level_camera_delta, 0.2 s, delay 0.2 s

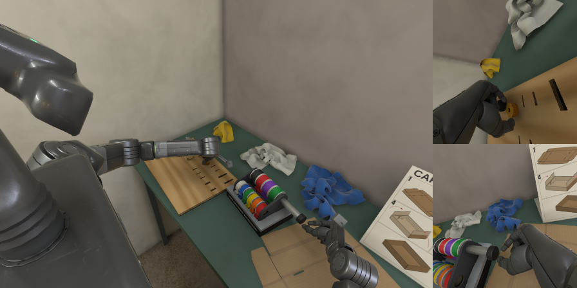R 277 643 416, -49 57 66, 85 18 49, 3, tips 15 33 124, 16 60 125, 6 44 74, -10 40 66, -21 39 60. L -64 696 811, -44 86 25, -48 0 -88, 25, tips 15 -19 124, 16 -74 125, 6 -43 74, -10 -40 66, -21 -39 60. Base. Camera 741, -2 60 80, 100 3 0

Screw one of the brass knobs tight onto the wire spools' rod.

R497500506500500500500t500499500i500500500m500500500l500500499 L500513500500500500501t500500501i500501500m499500500r500500500l501500500 B500500500
